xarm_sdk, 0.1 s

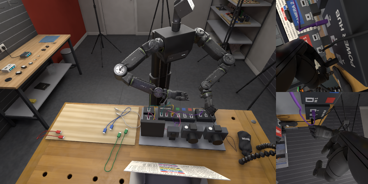R 493 -165 217, 83 45 33, -17 77 -62, 8, tips 14 25 91, 15 54 92, 5 36 62, -9 33 55, -18 33 50. L 589 13 86, 80 34 -50, -40 92 -1, 0, tips 14 -31 90, 16 -44 92, 5 -38 53, -8 -36 47, -18 -35 43. Base. Camera 992 -723 925, -68 28 -68, 41 91 -4
right.set_servo_cartesian([493.3, -164.6, 216.7, -62.1, 45.4, -41.0])
right.set_gripper_position(82)
right.move_thumb(14.4, 24.9, 90.6)
right.move_index(14.7, 54.2, 91.9)
right.move_middle(5.4, 36.3, 62.4)
right.move_ring(-8.5, 33.4, 55.3)
right.move_little(-18.0, 32.9, 50.3)
left.set_servo_cartesian([588.9, 12.6, 85.7, -178.8, 59.9, -155.7])
left.set_gripper_position(0)
left.move_thumb(13.8, -31.2, 90.3)
left.move_index(15.8, -44.5, 91.6)
left.move_middle(5.5, -38.0, 53.1)
left.move_ring(-8.3, -36.5, 46.8)
left.move_little(-18.4, -35.3, 43.0)
base.move(0.0, 0.0, 0.0)

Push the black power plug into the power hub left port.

right.set_servo_cartesian([495.1, -164.6, 216.2, -62.2, 45.5, -41.0])
right.set_gripper_position(83)
right.move_index(14.7, 54.0, 91.9)
right.move_middle(5.3, 36.4, 62.6)
right.move_ring(-8.6, 33.3, 55.2)
right.move_little(-17.6, 33.0, 50.0)
left.set_servo_cartesian([586.4, 11.6, 74.7, -179.8, 59.5, -156.6])
left.move_thumb(15.8, -39.9, 86.3)
left.move_index(17.7, -35.2, 86.7)
left.move_middle(5.4, -38.0, 53.1)
left.move_ring(-8.3, -36.6, 46.5)
left.move_little(-18.2, -35.4, 43.1)
